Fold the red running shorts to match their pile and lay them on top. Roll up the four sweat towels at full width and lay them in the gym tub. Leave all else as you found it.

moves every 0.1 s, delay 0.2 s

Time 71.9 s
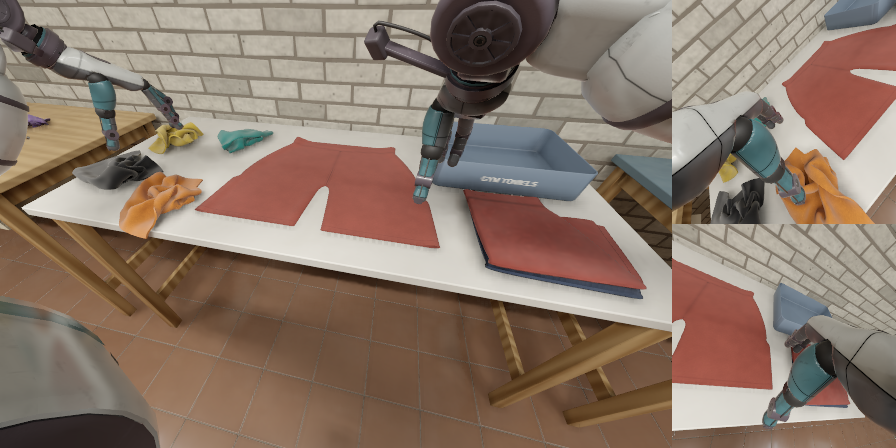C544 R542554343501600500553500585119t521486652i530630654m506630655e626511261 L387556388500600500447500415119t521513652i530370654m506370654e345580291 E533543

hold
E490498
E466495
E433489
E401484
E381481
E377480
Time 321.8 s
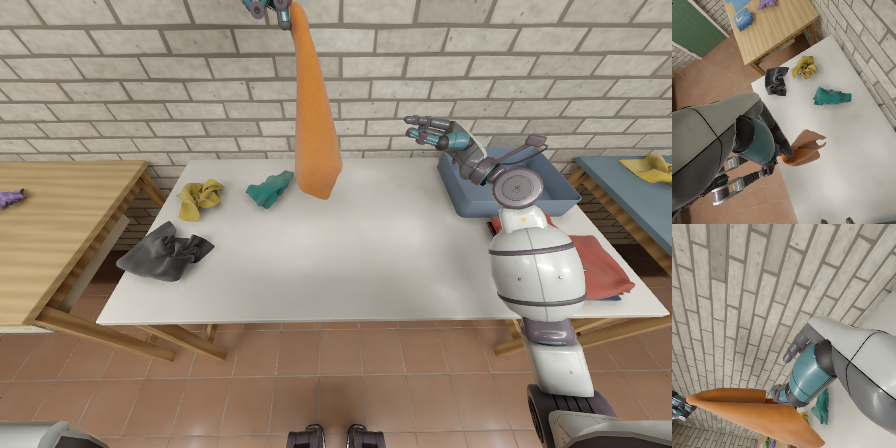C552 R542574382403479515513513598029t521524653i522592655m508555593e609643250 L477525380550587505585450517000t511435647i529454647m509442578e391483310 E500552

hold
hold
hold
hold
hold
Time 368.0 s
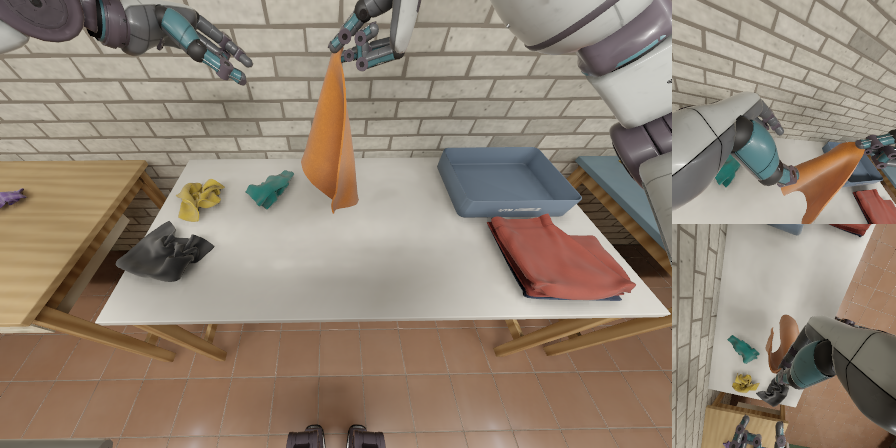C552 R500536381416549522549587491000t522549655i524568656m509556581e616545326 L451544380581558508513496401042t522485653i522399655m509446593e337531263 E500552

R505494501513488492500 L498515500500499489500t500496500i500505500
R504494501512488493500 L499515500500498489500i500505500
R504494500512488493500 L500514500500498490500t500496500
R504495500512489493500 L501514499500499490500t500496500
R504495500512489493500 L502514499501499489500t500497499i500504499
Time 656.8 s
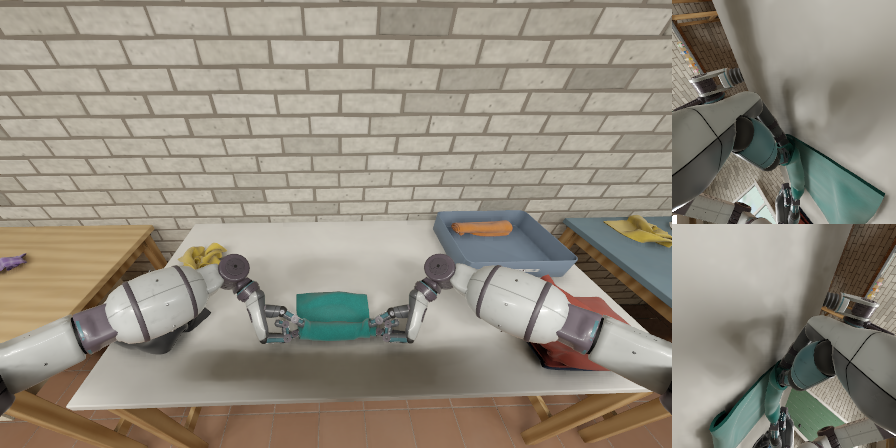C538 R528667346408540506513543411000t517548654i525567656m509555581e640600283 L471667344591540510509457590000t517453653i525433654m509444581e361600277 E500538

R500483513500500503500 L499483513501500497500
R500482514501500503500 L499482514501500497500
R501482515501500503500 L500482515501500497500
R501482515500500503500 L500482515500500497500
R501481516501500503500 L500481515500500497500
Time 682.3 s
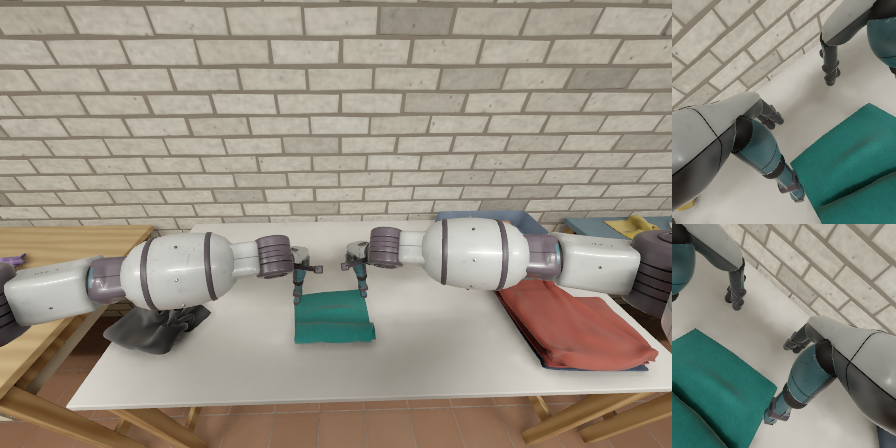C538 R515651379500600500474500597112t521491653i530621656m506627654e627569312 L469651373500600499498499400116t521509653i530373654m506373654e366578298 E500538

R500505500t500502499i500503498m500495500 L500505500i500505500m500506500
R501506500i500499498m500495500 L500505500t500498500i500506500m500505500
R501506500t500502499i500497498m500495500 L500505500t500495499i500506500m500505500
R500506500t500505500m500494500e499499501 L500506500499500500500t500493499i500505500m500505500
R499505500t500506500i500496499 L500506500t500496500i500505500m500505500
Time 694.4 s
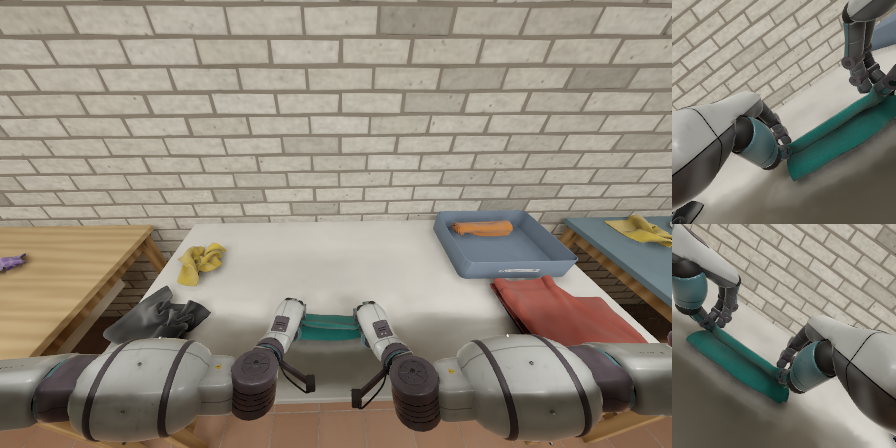C538 R518657339489588547481452586000t522552651i530573655m506569653e641594286 L471660344503588547494547412000t522448651i530428654m506432653e357597275 E500538

R500514490 L500509493504501500500
R500508494502500500500 L500504494
R500508494t503526488 L500504494
R500505496 L500502497
hold
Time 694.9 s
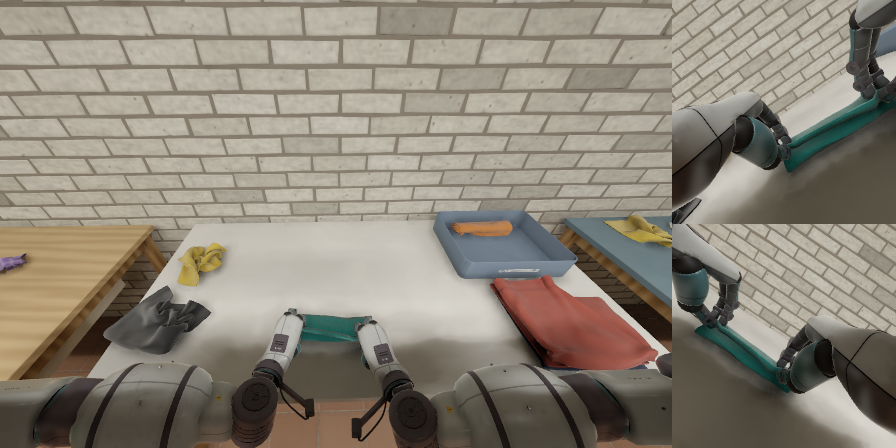C538 R518664334488582556483443580000t522552651i530573655m506569653e640601282 L471665340504582557494557418000t522448651i530428654m506432653e358602271 E500538

hold
hold
R500500500500501500500 L500500499501500500500
R501500499501501500500 L500500497502500500500
R500501497502501500500 L500500495502500499500
R500501496503501501500 L500500494503501499500
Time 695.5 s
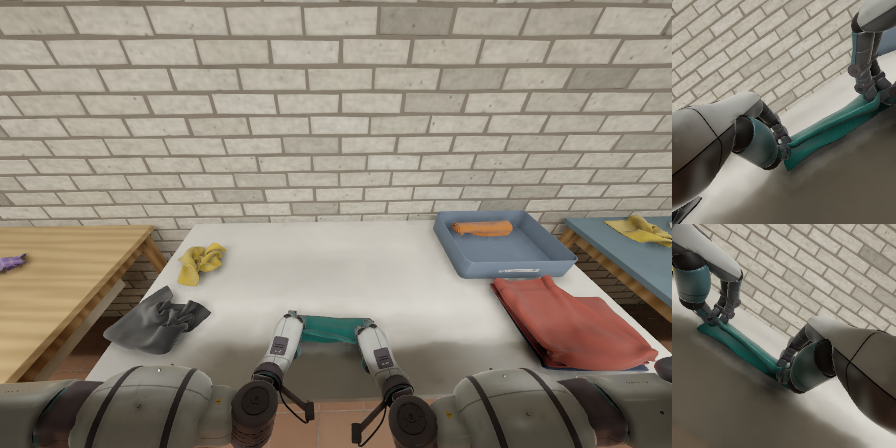C538 R518665333488582556483443580000t522552651i530573655m506569653e640602281 L471665339504582557494557418000t522448651i530428654m506432653e358602270 E500538

R500501496504501501500 L499500493504501499500
R501501497504501500500 L500500493504501499500
R500502497503501500500 L500501494503500500500
R500502497503500501500 L500502494503500500500
R500502497 L500502494
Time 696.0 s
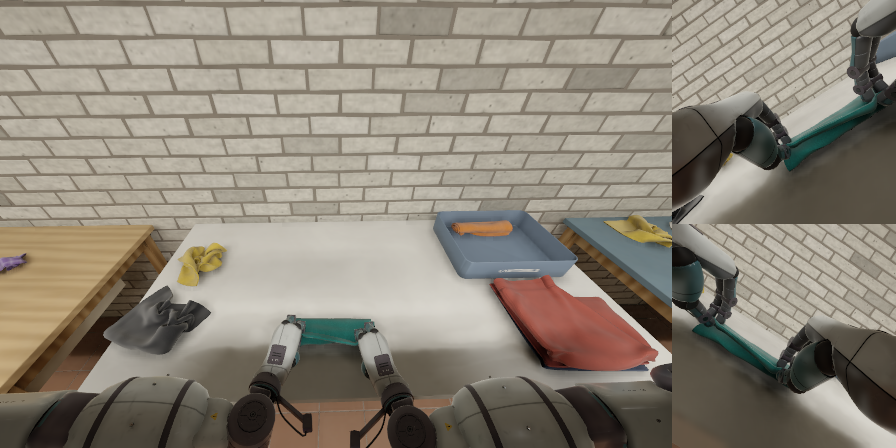C538 R518666332488578561485438577000t522553651i530573655m506569653e639605279 L471665336505578562494562422000t522448651i530428654m506432653e357604267 E500538

R500502497502500500500 L499502494502500500500i499521491
R500502497503500500500 L499503494503500500500
R500503497 L500504494e501503499
R500503498502500500500 L500503496502500499500e501502501
R500502499 L500502498
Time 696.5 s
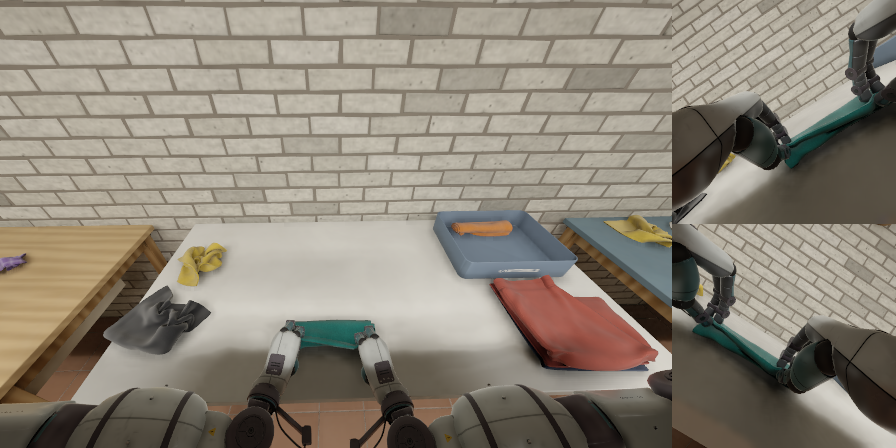C538 R518667330487576564485435574000t522553651i530573655m506569653e638607278 L471666333505575565493566425000t522448651i530428654m506432653e357606265 E500538

L500502498
hold
hold
hold
Rt503523490i499480492m501492497 Lt503477490i500519492m500507496
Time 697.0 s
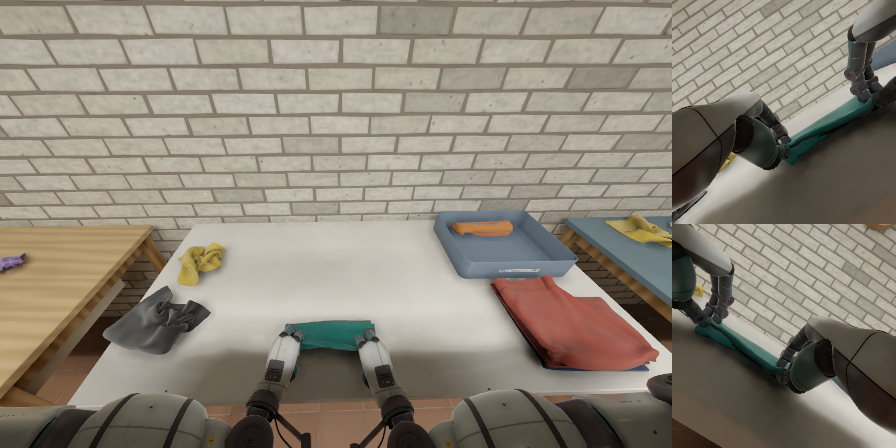C538 R518667329487574566485433573000t522553651i530573655m506569653e638607278 L471666332506574567494567426000t522447651i529428654m506432653e358606265 E500538

R500499500t501511496i499488496m501497499 Lt501490496i500512496m500502499
Rt500496501i499496499m500502500e499498503 L500499500t500504501i500503499m500497500
Rt499491502i499500500m500504501 Lt499509502i500499500m500496501
Rt499490502 Lt499510502i500499500m500496501
Rt499492501m500503500 Lt500508502
Ri500502500m500503500 Lt500506500i500497500m500497500
R500498500t500497500i500504500m500504500 L500498500t500504500i500496500m500496500
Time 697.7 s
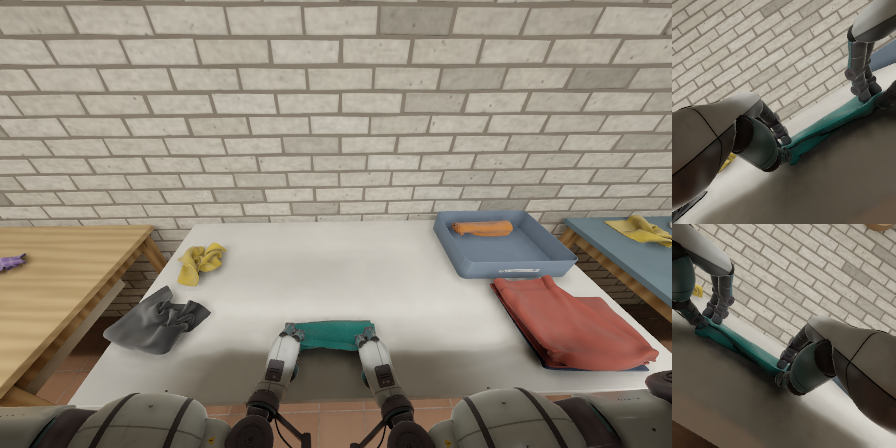C538 R518667329487574566485433573007t521545653i529573655m506572655e638607278 L471666332506574567494567426007t521455653i530428654m506428654e358606265 E500538

R500496500t500499500i500503500m500502500 L500496500t500502500i500497500m500497500
R500493500t500496500i500505500m500504500 L500493500t500503500i500496500m500496500
R500492501499500500500t500498500i500502500m500502500 L500492501499500501500
R500492502496500500500t500495500i500505500m500505500 L500492503496499501500t500505500i500495500m500495500
R500492503495500500500t501498500i500501500m500502500 L500492504494499501500t500502500i500498500m500498500
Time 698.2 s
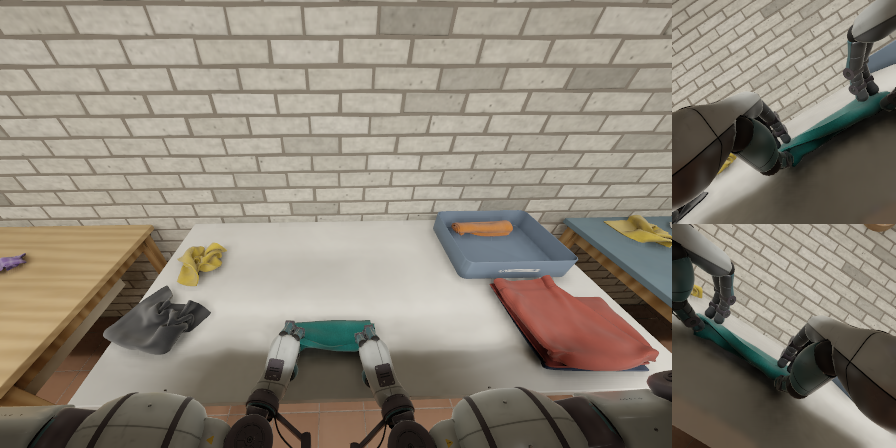C538 R518665329487574566485433573017t521540653i530577655m506576654e638606278 L471665331506574567494567426017t521461653i530423654m506423654e357606265 E500538

R500491504494499499500t501496500i500504500m500504500 L500491504494499501500t500505500i500496500m500495500
R500492504493499499500t500498500i500501500m500501500 L500492504494500501500t500502500i500498500m500498500
R500493505492499499500t500495500i500505500m500505500e503486508 L500493504492500501500t500505500i500495500m500495500
R500493506492499499500t500498500i500502500m500502500 L501494505491499501500t501502500i500498500m500498500
R500494506492500498500t500496500i500505500m500505500 L501494506491500501500t501505500i500495500m500495500
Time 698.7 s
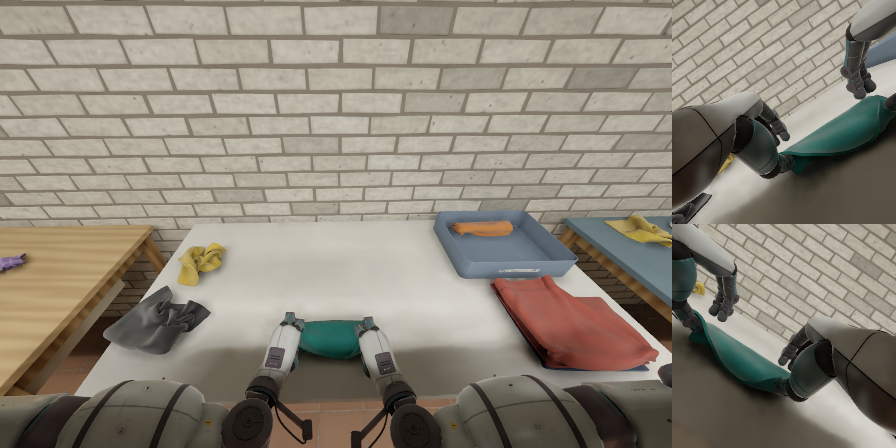C538 R518661331488581558484441579027t521534653i530581655m506582655e640602280 L471660333504580559494560420029t521467653i530418654m506417654e356602267 E500538

R500497506491501498500t500499500i500501500m500501500 L501498505491501501500t500502500i500498500m500498500e499489510
R499497506491501499500t500495500i500504500m500504500 L500497505491501501500t500505500i500495500m500495500
R499496506491501499500t500498500i500501500m500501500 L501497505491501501500t500502500i500498500m500498500
R500496506491501498500t500495500i500505500m500505500 L501497506491501501500t500505500i500495500m500495500
R500497507491500498500t500499500i500502500m500502500 L501498505491501501500t500502500i500498500m500498500
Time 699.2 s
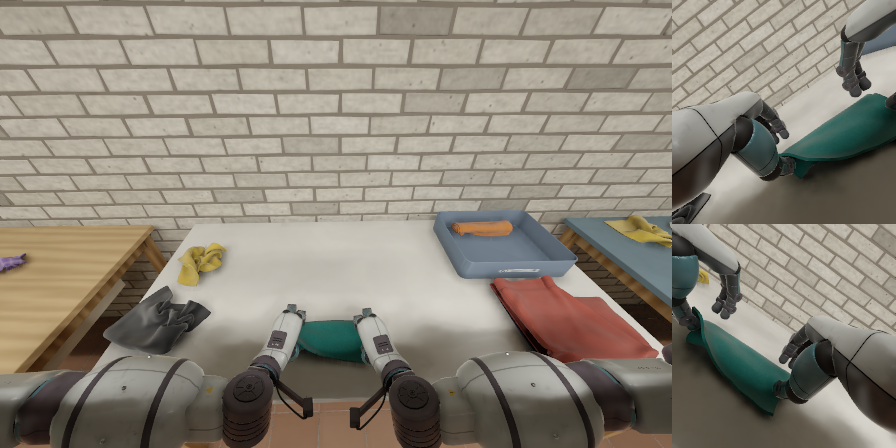C538 R518659333491589545483454587035t521530653i530586655m506586655e641597284 L471659335503589545493545411038t521471653i530413654m506412654e356597272 E500538

R499498508491500499500t500496500i500505500m500504500e497488512 L501498506491501501500t500505500i500495500m500496500
R499498508491501498500t500498500i500501500m500501500 L501498506491501501500t500502500i499498500m500499500
R500498508491501498500t500495500i500504500m500504500 L500498506491501501500t500505500i499495500m500495500
R499498508491501499500t500498500i500501500m500502500 L500498506491501501500t500502500i500499500m500498500
R499497508491501499500t500495500i500504500m500505500 L501498507491501501500t500505500i500496500m500495500
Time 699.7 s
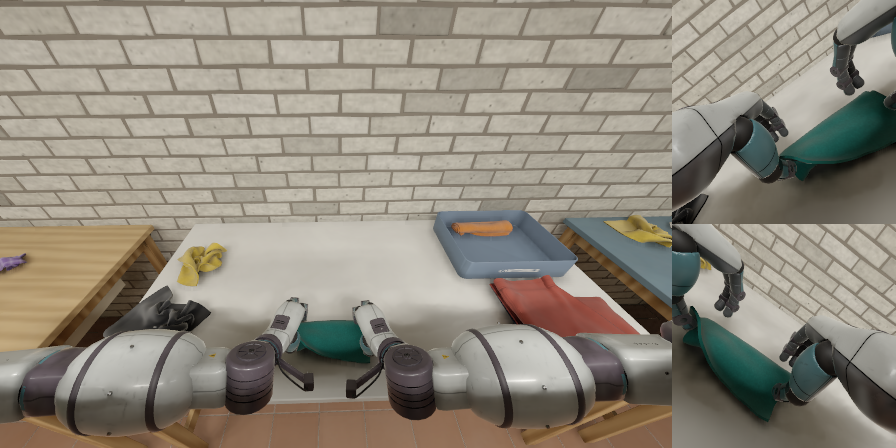C538 R518658337494595530483470594045t521526653i530591655m506591655e639591290 L471658338502595530491530405049t521477653i530407655m505407654e356592276 E500538

R500498508491501498500t501498500i500501500m500501500 L502499507491500501500t500502500i500499500m500499500e504489513
R500499509491501498500t501495500i500504500m500504500 L501499507491500502500t500505500i500495500m500496500
R500499509491501499500t500499500i500502500m500501500 L501499506491501502500t500502500i500498500m500499500
R500500508492500499500t500496500i500505500m500505500 L501500504492501501500t500505500i500495500m500495500
R499498506495500499500t500499500i500502500m500502500 L501499504495500500500t500502500i500499500m500498500
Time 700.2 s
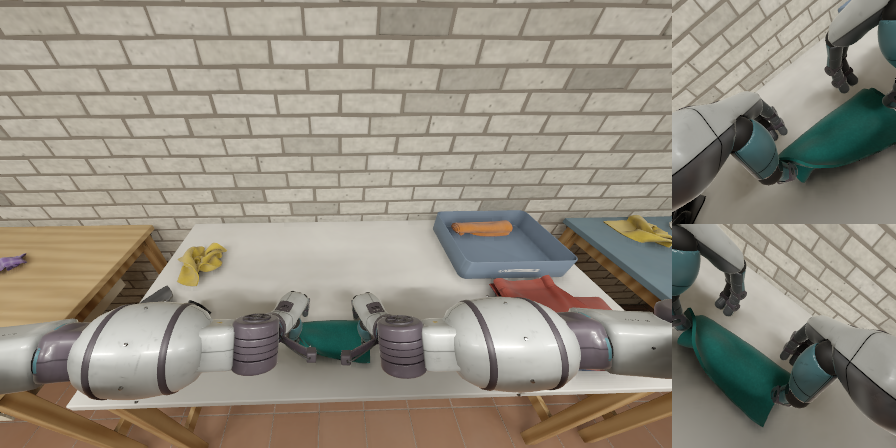C538 R517658340498599513484486598054t521521653i530595655m506595655e637587295 L472658341500599514489514401058t521481653i530403655m505403655e357587282 E500538

R499498504497500499500t500495500i500504500m500504500 L501498503496500500500t500505500i500496500m500495500
R500500503498500499500t500493500i500507500m500506500 L500499502t501507500i500493500m500493500
R500500502499500500500t500490500i500510500m500509500e499496504 Lt501510500i500490500m500490500
R500500500t500489500i500511500m500511500 Lt500511500i500489500m500490500
Rt500490500i500509500m500510500
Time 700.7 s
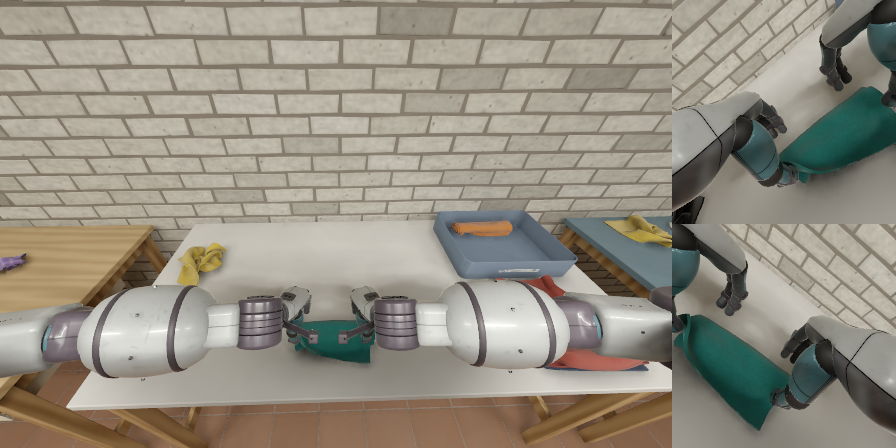C538 R517657343500600504484496599065t521515653i530601655m506601655e635584298 L472657342500600504489504401071t521488653i530397655m505396655e358585285 E500538

Rt500493500i500506500 Lt500504500
hold
hold
hold
hold
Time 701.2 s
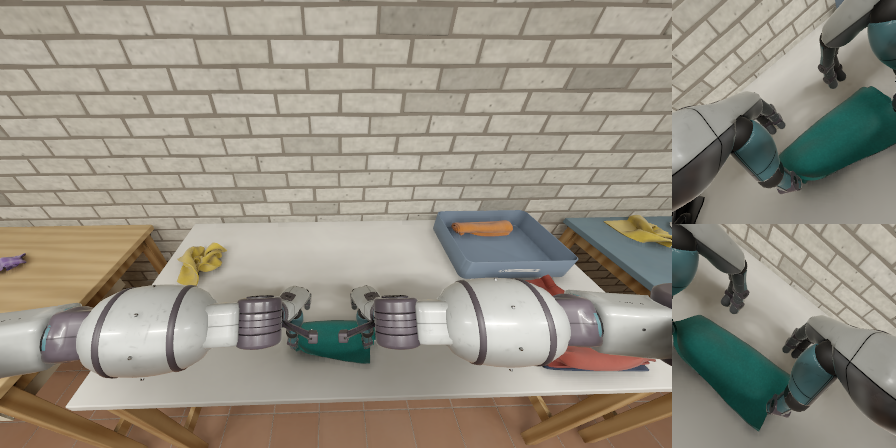C538 R517657343499600504484496599091t521502653i530614655m505614655e636583299 L472657342500600504489504401092t521498653i530386655m505386655e358585285 E500538

hold
hold
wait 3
R500502501499500500500 L500502499499500500500t500501500i500499500m501499500
R500505502i500501500m500501500 L501505498m501498500
R500509503499499500500 L501508497499500500500t500502500i500498500m500497500
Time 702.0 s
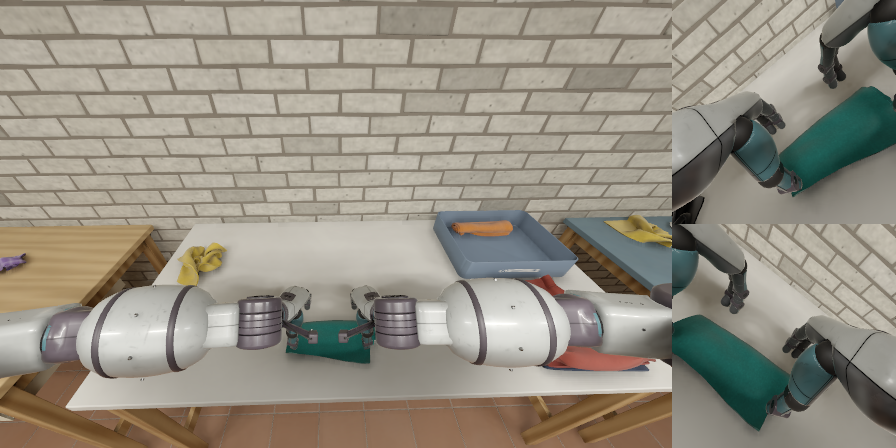C538 R517657343499600504484496599092t521502653i530614655m505614655e635583299 L472657342500600504489504401092t521498653i530386655m505386655e358585285 E500538

R500511503498499499500t500499500 L500510496498499500500m500498500
R501511503498499499500 L500511497498499500500t500503500i500497500m500497500
R500512502498499500500 L500512498498500500500t500502500e502502501
R500512501 L500512499e502502500
R500511500 L500511500e502503499
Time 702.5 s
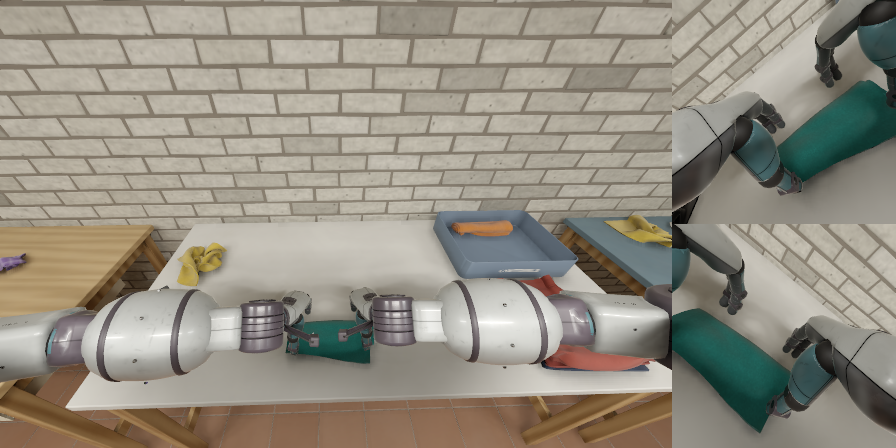C538 R517662344500600501483499599094t521501653i530615655m505615655e635585299 L472662340500600501489501401097t521501653i530383655m506383655e359587285 E500538

R500510500 L500511500e501504499
R500509499 L500509500
R500507500 L500506500
R500505500 L500504500
hold
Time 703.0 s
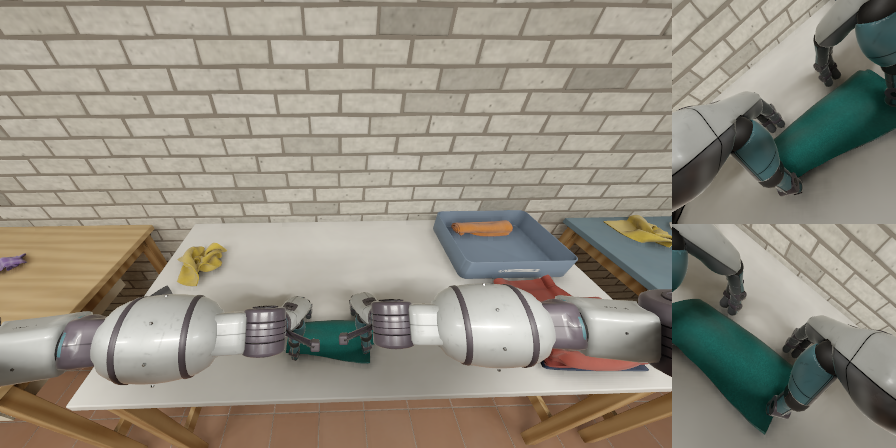C538 R517668344500600500482500598094t521501653i530615655m505615655e634587299 L472668340499600500489500401100t521502653i530382655m506382655e360589285 E500538

hold
L500500500
hold
Rt500501500m500499500 Lt500498500i500501500m500502500
Ri500501500m501500500 L500500500500499499500m500501500
R500499501t500504500i500498500m500499500 L500501500t500494501i500503501m500502500
Rt500501500i500500499 Lt500497500i500502500m500502500
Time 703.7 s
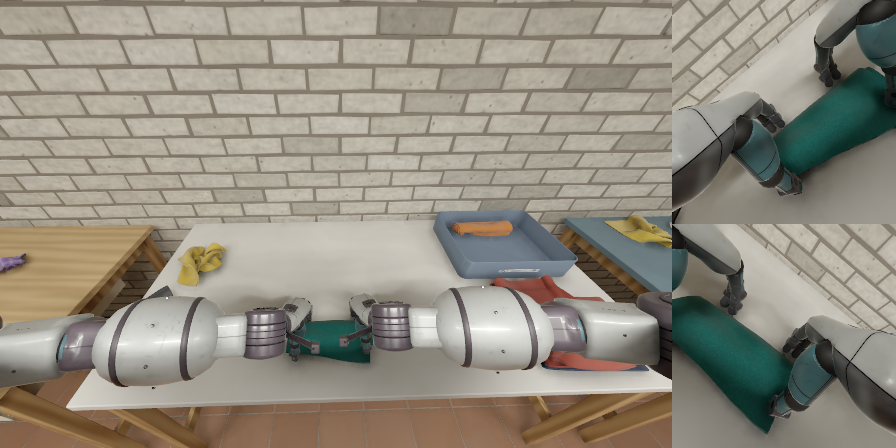C538 R517669344500600500483500598094t521501653i530615655m505615655e634588298 L472669340500600500489500401100t521502653i530382655m506382655e360590285 E500538

Rt500503500i500497500m500496500 L500500501t500497500i500504500m500505500
Rt501500500i500501500m500500499
Rt500504500i500497500m500499499 Lt500499500i500499500m500501500
Rt500501500i500499500m500499500 Lt500495500i500502500m500501500
Ri499500500m500499500 Lt500501500i500499500
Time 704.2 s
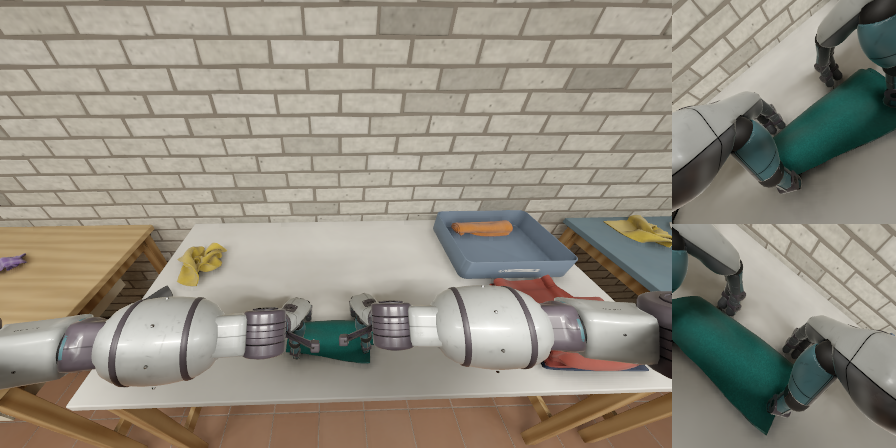C538 R517669344500600500483500598089t522504653i530614655m506613654e634588298 L472669340500600500490500401089t521497653i530387655m506387655e360590284 E500538

Rt500504500i500498500m500497500 Lt500497500i500502500m500502500
Rt500501500i500498500m500499500 Lt500499500
Rt500503500i500495500m500496500 Li500503500m500503500
Ri500499500m500499500 Li500499500m500501500
Rt500506500i500497500m500498500 Lt500495500i500502500m500502500
Rt500499500i501500500 Lt500494500i500503500m500502500
Rt500502500i500497500m500498500
Ri500498500 Lt500496500i500503500m500503500
Rt500501500i500499500m500500501 Lt500496500i500503500m500503500
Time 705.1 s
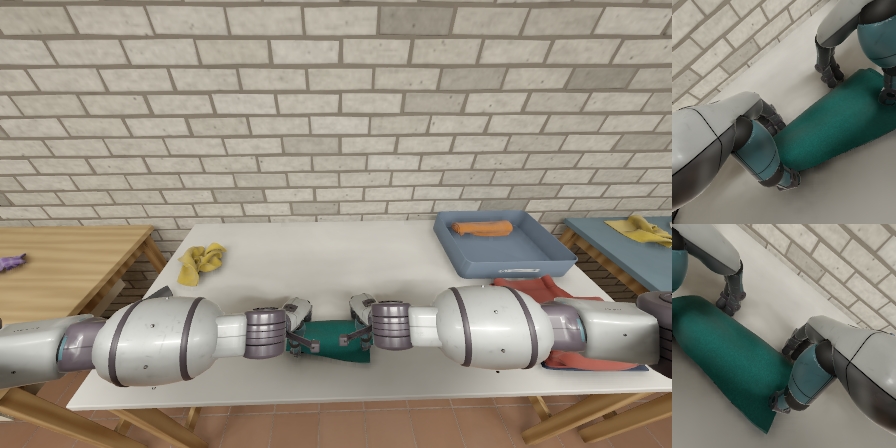C538 R517669344500600500483500598078t522510653i530608655m506608654e634588298 L472669340500600500490500401080t521491653i530390655m506391655e360590284 E500538

Rt500504500i500497500m500498500 Lt500496500i500503500m500503500
Rt500501500i500499500 Li500503500m500503500
Rt500501500i500499500m500499500 Lm500503500
Ri500499500m500499500
Rt500501500i500498500m500498500 Lt500498500i500502500m500502500
Rt500501500i500499500m500499500 Lt500499500
R500500501t500504500i500497500m500499500 L500500501m500502500
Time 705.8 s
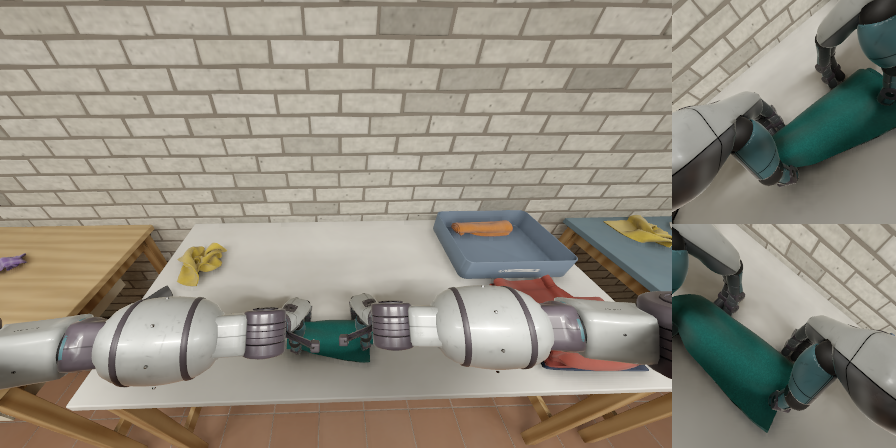C538 R517669344500600500483500598072t522512653i530604655m506605654e634588298 L472669340500600500490500401067t521484653i530396655m506397655e360590284 E500538

Rt500501500i500499500m500499500
Rt500501500i500499500
Rt500504500i500497500m500497500
Rt500505500i500496500 Lt500498500i500501500m500501500
Rt500505500i500496500 Lt500495500i500503500m500502500
Rt500505500i500496500m500497500 Li500504500
Rt500505500i500496500m500497500 Lt500495499m500503499
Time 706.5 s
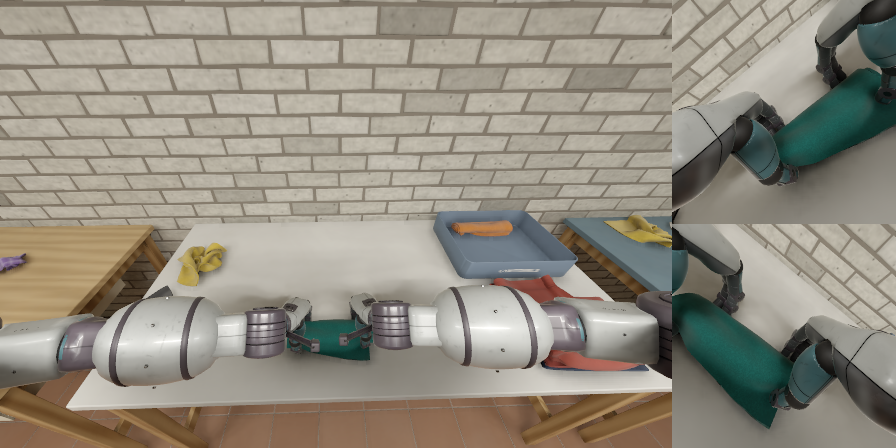C538 R517669345500600500483500598063t522517653i530600655m506602654e634588298 L472669341500600500490500401065t521483653i530397655m506399655e360590284 E500538

Rm500496500 Lt500496499i500504499m500503499
Rt500504500i500496500m500496500 Lt500496500i500504500m500504500
Rt500504499i500496499m500496499 L500500501t500497500
Rt500504499i500496499m500496499 Lt500497500i500503500m500503500
Rt500504499i500496500m500497500 Lt500496500i500503500m500503500
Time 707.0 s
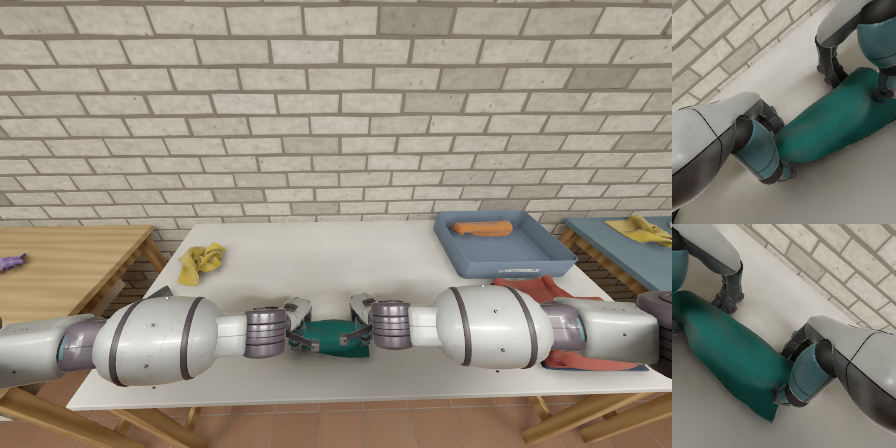C538 R517669345500600500483500598054t522522654i530595655m506597654e634588298 L472669341500600500490500401054t522477653i530402654m506403654e360590284 E500538

Li500503500m500503500
Rt500503500m500498500 Lt500496500i500503500m500503500
Rt500503500i500498500m500497500 Lt500496500i500504500m500503500
Rt500503500i500498500 Lm500503500
R500500501t500503500i500497500m500497500 L500500501t500496500i500503500m500503500
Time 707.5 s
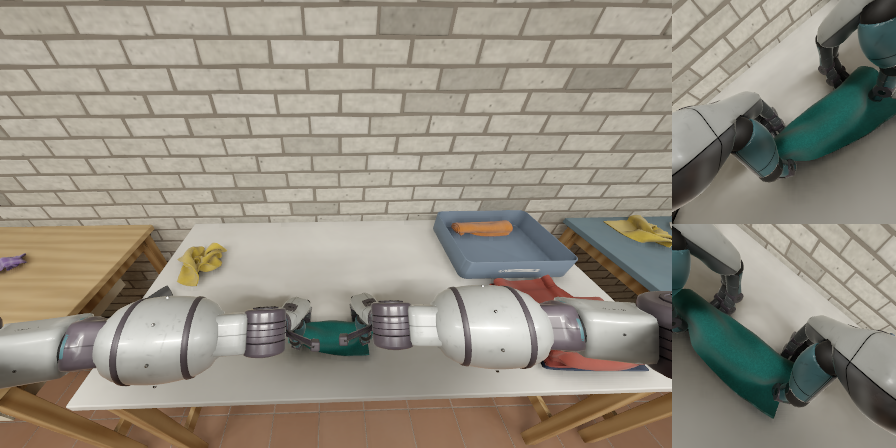C538 R517669345500600500483500598045t522527653i530590654m506593654e634588298 L472669341500600500490500401045t522473653i530406655m506407654e360590284 E500538

Rt500503500i500497500 Lt500496499i500503499m500504499
Rt500503500m500498500 Lt500496499i500504499
Rt500503500i500497500m500498500 Lm500503500
Rt500503500m500497500
Rt500503500i500497500 Lt500498500
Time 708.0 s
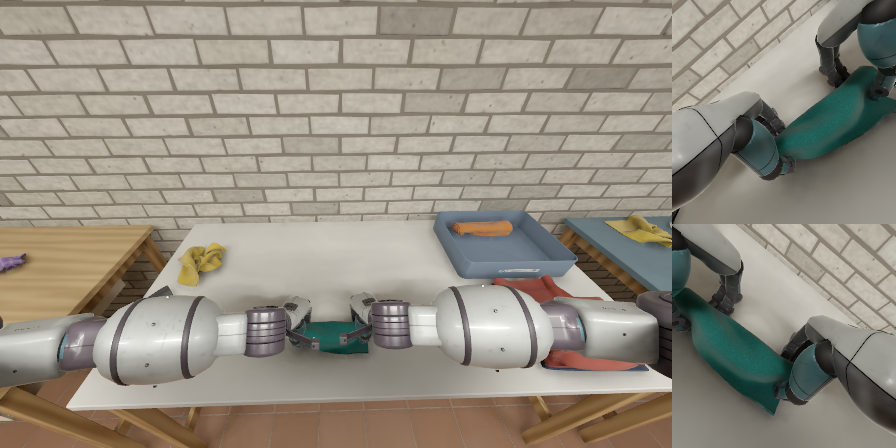C538 R517669345500600500483500598037t522530653i530587654m506589654e634588299 L472669341500600500490500401035t522467652i529412654m506413653e360590285 E500538

Rt500503499i500497499m500497500 Li500502500
Rt500503499i500497499 Lm499501500
Rt500503500m500498500 Lt500498500m499502500
Rt500502500 Li500502500
Lt500497500m500502500
R500499500501500500500t500502500i500498500m500498500 L500499500i500502500
R500496500 L500496500501499500500i500502500m500502500
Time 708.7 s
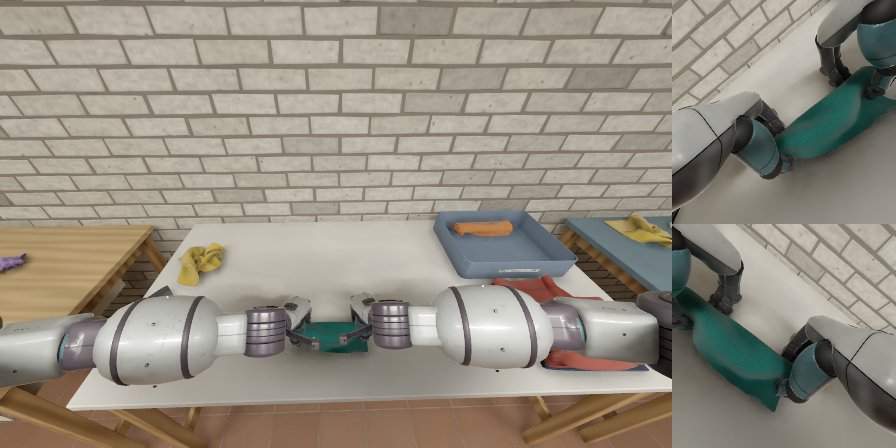C538 R517669345500600500483500598029t522535652i530583654m506585654e634588299 L472669341500600500490500401030t522466653i529414654m505415654e360590285 E500538

R500492500502499500500i500498500 L500491501t499497500i500502500
R500488500t500503500i500497500m500498500e503493501 L500488501502499501500i500502500m500502500
R500485500503499500500e504491501 L500484502503499501500i500502500m500502500
R500482500503498500500 L500482502504498500500
R501479502504499500500t499501500m500498500 L500479505505499500500t500499500e499492503
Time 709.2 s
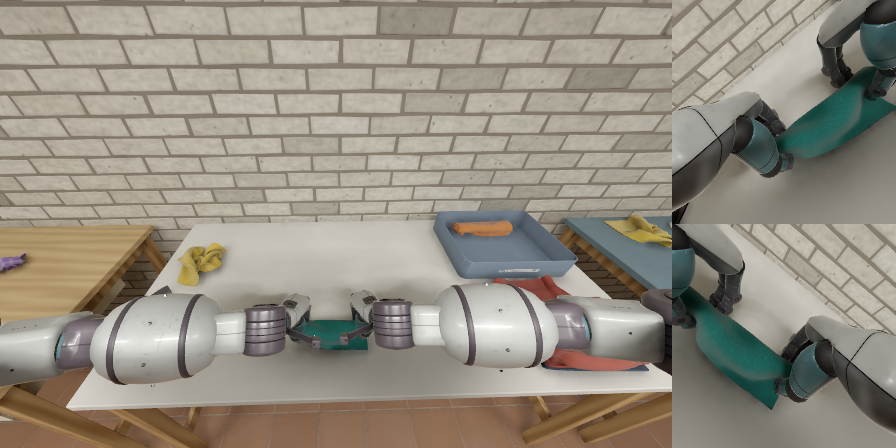C538 R517664345500600503481497598026t522536653i530581654m506583654e635585299 L472664341500600503492503400026t522463653i529416654m506418654e360589285 E500538

R501477504506500500500 L500477508505500501500
R500477508507501500500t499500500i500499500 L500476512506501501500t500501500
R500478512506501500500 L500478514506501500500
R500479515506500500500e501491503 L500479516506501500500
R501481517506500500500e501491504 L501481517506500500500
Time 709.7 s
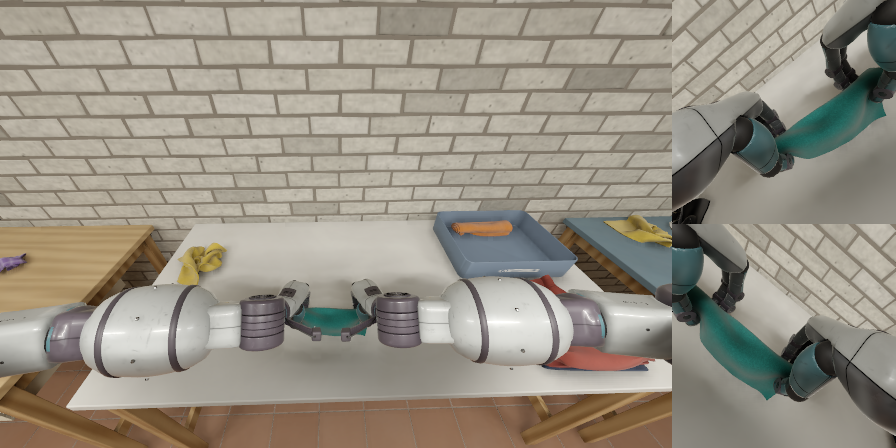C538 R517653348500599513481488597026t522536653i530581654m506582655e636583298 L472653346499599512492512401026t522464653i529417654m506418654e359586286 E500538

R501482519506501500500e500493504 L501482519506500500500
R501483519506501500500i500499500e500495503 L501483520506501501500i501500500
R501482521507501501500e500494503 L501482521507501501500
R501485520506501500500t499500500e500495503 L501486520506501500500
R501485520506501500500e499496503 L501486521506501500500
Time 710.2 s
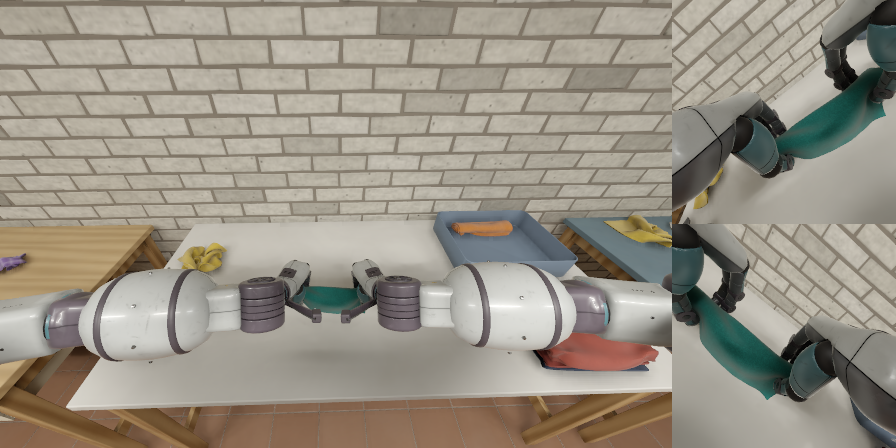C538 R518642358499597524482477596026t522535653i530581655m506582655e636579300 L473642357498597523490523403027t522465653i530417654m506418654e359582288 E500538

R501484522506500500500e499494503 L501484523506500500500
R501488522505500500500t500501500e499496503 L501488522505500500500
R501488522505500500500e498496504 L501488524505501500500
R501488523505501500500e498496504 L501488524505501500500
R502490523505501500500e498497504 L501489524505500500500
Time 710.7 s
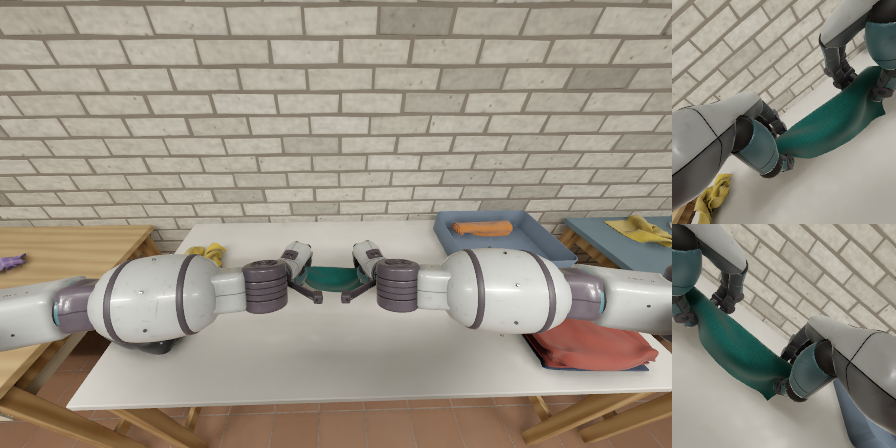C538 R518634370499594533483467593027t522534653i530581655m506582655e636576302 L473635369498594533489532406027t522465653i530417654m506418654e361580291 E500538

R501490522504500500500 L501490523504500499500
R502493520503500500500 L501494520503501499500e503497505
R501493517504500501500 L501494517504501500500e503496504
R501496514 L501495514
R501498510502500500500 L501497510502500500500
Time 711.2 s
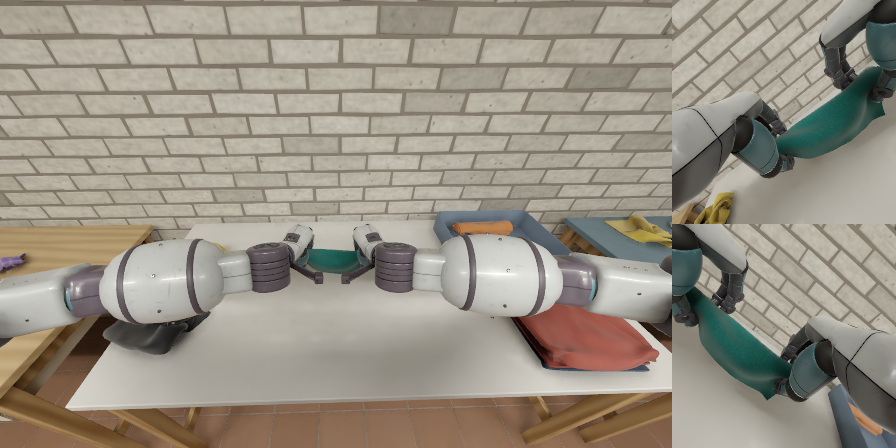C538 R518629382499592540484461590027t522534653i530581655m506582655e634574304 L473629381499592539488539409027t522465653i530417654m506418654e362578294 E500538

R501499507502501500500 L500498508502500500500
R500499504 L500499505
hold
hold
R500500500
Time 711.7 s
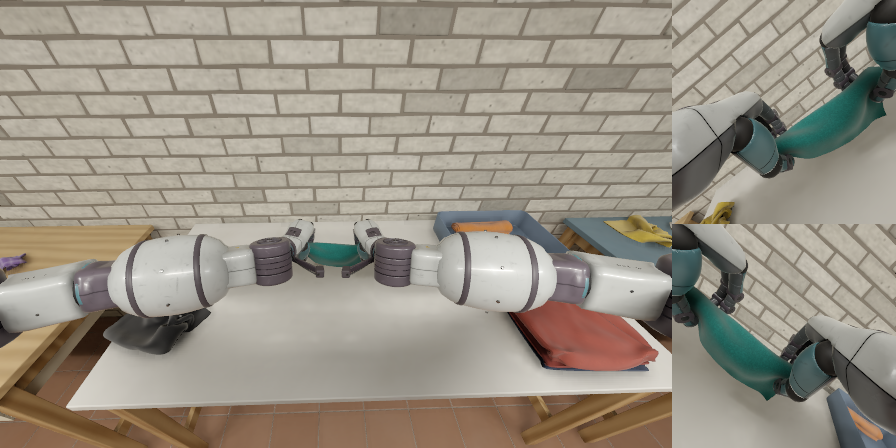C538 R519628387499590543485458589027t522534653i530581655m506582655e633574305 L473628386499591542488542410027t522465653i530417654m506418654e364578296 E500538

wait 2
B500499500
B500496500
L500500500 B500494500
B501492500
B501490500
B501487500
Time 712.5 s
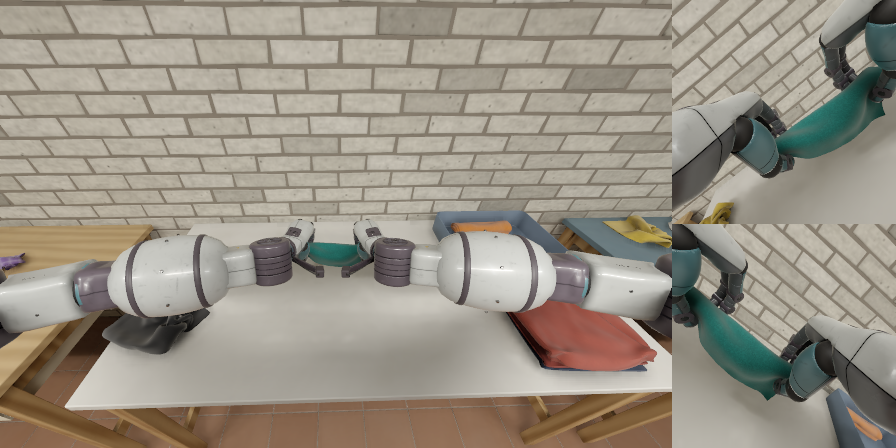C538 R519628387499590543485458589027t522534653i530581655m506582655e634574305 L473628386499591542488542410027t522465653i530417654m506418654e364578296 E500538

B500485500
B501483500
B501482500
B501480500
B501478500
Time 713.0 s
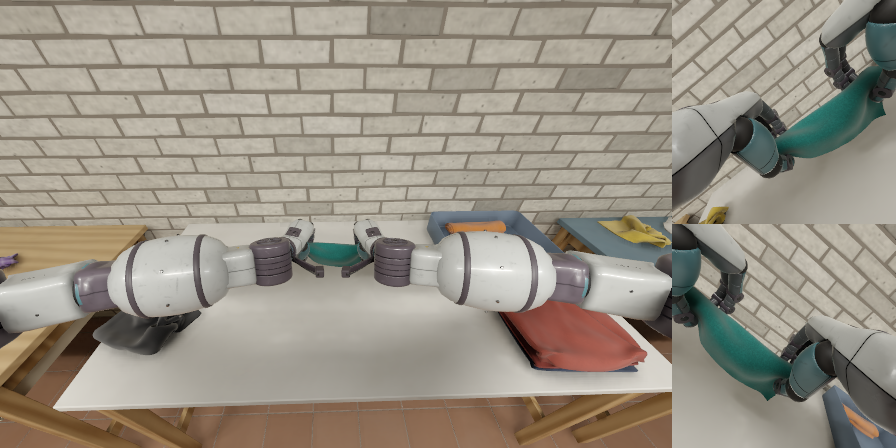C538 R519628387499590543485458589027t522534653i530581655m506582655e633574305 L473628386499591542488542410027t522465653i530417654m506418654e364578296 E500538

B501475500
B501474500
B501472500
B502471500
B502469500
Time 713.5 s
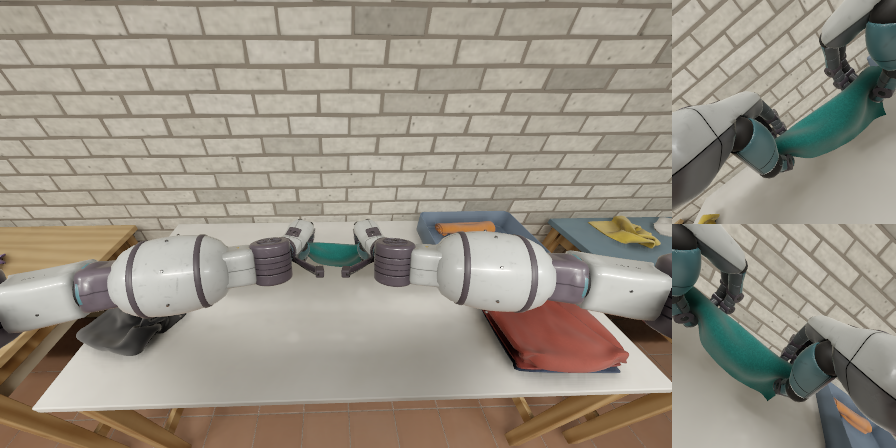C538 R519628387499590543485458589027t522534653i530581655m506582655e633574305 L473628386499591542488542410027t522465653i530417654m506418654e364578296 E500538

B502468500
B502466500
B502465500
B501464500
B501463499
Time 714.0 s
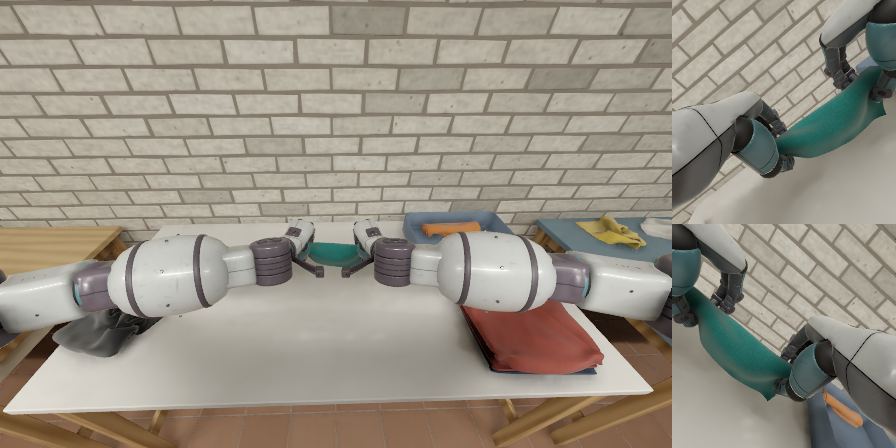C538 R519628387499590543485458589027t522534653i530581655m506582655e634574305 L473628386499591542488542410027t522465653i530417654m506418654e364578296 E500538

B502462499
B502461500
B502461500
B502460500
B502460500
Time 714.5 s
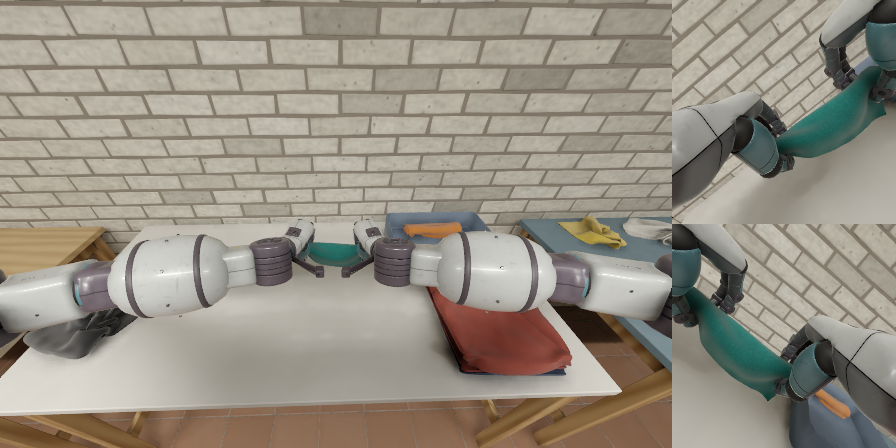C538 R519628387499590543485458589027t522534653i530581655m506582655e635574305 L473628386499591542488542410027t522465653i530417654m506418654e366578296 E500538

B502460500
B502459500
B502459500
B502459500
B502460500
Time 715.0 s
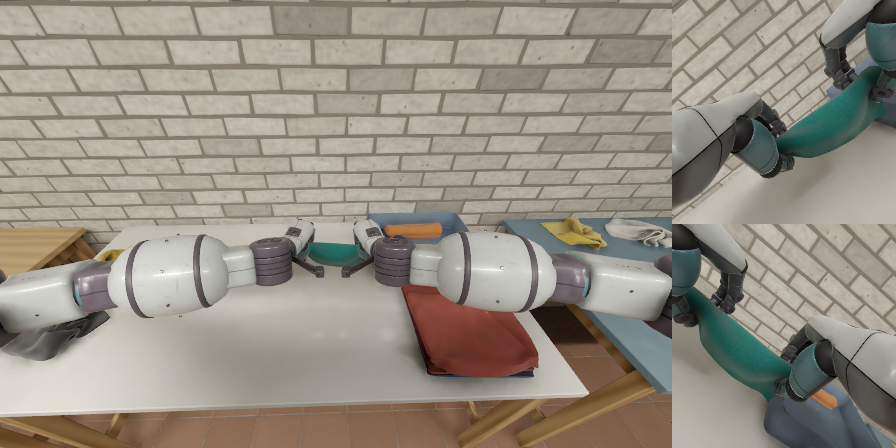C538 R519628387499590543485458589027t522534653i530581655m506582655e633574305 L473628386499591542488542410027t522465653i530417654m506418654e364578296 E500538

B502460500
B502460500
B502461500
B502462500
B502462500
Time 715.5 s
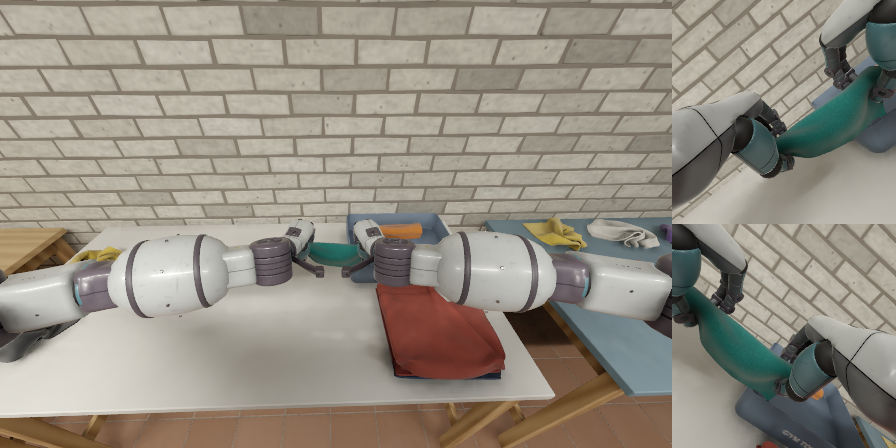C538 R519628387499590543485458589027t522534653i530581655m506582655e633574305 L473628386499591542488542410027t522465653i530417654m506418654e364578296 E500538

B502463500
B502464500
B502465499
B502467500
B502468500
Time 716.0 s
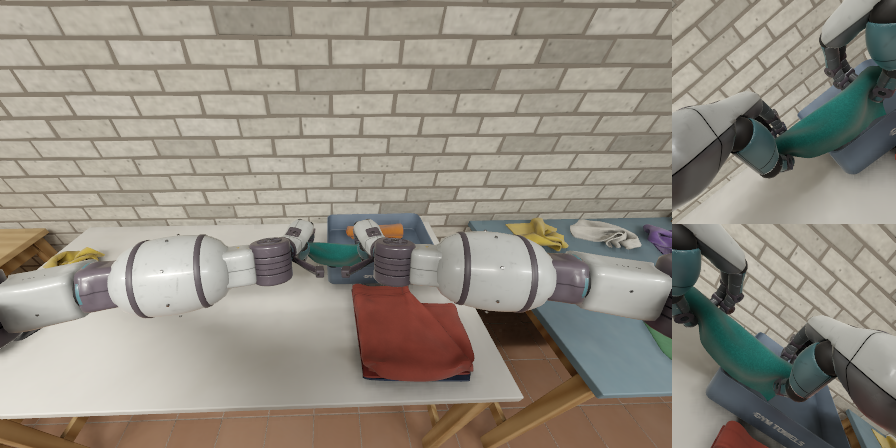C538 R518628387499590543485458589027t522534653i530581655m506582655e633574305 L473628386499591542488542410027t522465653i530417654m506418654e364578296 E500538

B501469500
B501471500
B501473500
B502474500
B502476500
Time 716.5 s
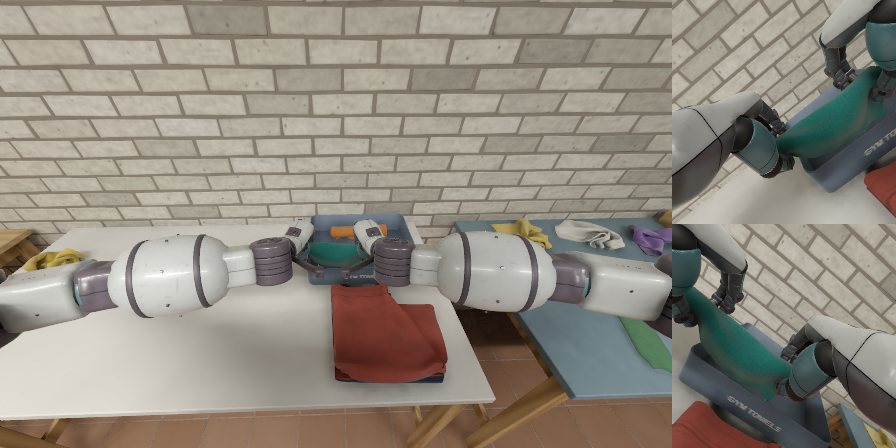C538 R518628387499590543485458589027t522534653i530581655m506582655e633574305 L473628386498591542488542410027t522465653i530417654m506418654e364578296 E500538

B501478500
B501480500
B501482500
B501484500
B500486500
